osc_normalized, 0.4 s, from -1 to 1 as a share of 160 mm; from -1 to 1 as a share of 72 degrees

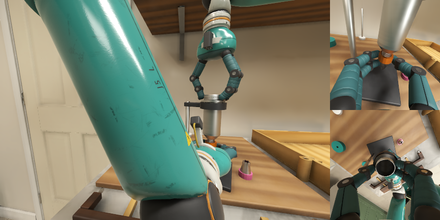R 475 -189 225, -1 0 -100, -82 -58 1, 43, tips 0 -31 145, 12 30 147, -12 29 146. L 470 -190 83, 77 -62 -17, -59 -79 19, 19, tips 0 19 145, 12 -17 146, -12 -16 145. Base. Head -10 8. Camera 199 -16 226, 98 -17 -14, -17 -99 0

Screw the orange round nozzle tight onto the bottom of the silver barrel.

[0.000, 0.000, 0.000, 0.000, 0.000, 0.000, 0.62, 0.000, 0.109, -0.030, 0.000, -0.082, -0.021, 0.000, -0.084, -0.024, 0.000, 0.000, 0.000, 0.000, 0.000, 0.000, 0.95, 0.000, 0.000, 0.000, 0.000, 0.000, 0.000, 0.000, 0.000, 0.000, 0.000, 0.000, 0.000, 0.000, 0.000]
